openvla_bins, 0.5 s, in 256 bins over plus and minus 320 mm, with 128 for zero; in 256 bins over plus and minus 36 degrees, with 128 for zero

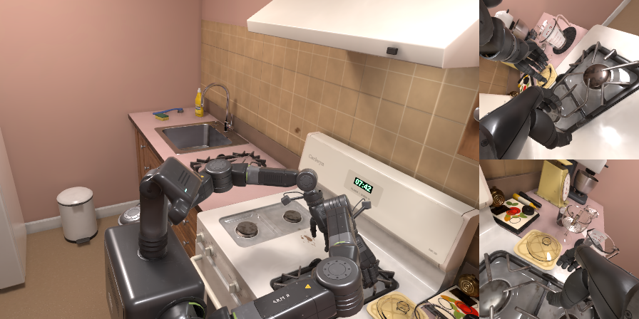R 368 345 1037, 8 81 58, 49 47 -73, 56, tips 15 11 124, 21 82 126, 4 83 125, -12 83 121, -28 84 109. L 279 280 1167, 8 81 58, -49 -47 73, 57, tips 15 -11 125, 21 -82 126, 4 -83 125, -12 -83 122, -28 -85 109. Base. Camera 1756, 5 -91 -42

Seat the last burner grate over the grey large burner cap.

128 128 128 128 128 128 151 128 128 128 128 128 128 128 128 128 128 128 128 128 128 128 128 128 128 128 128 128 151 128 128 128 128 128 128 128 128 128 128 128 128 128 128 128 129 152 128
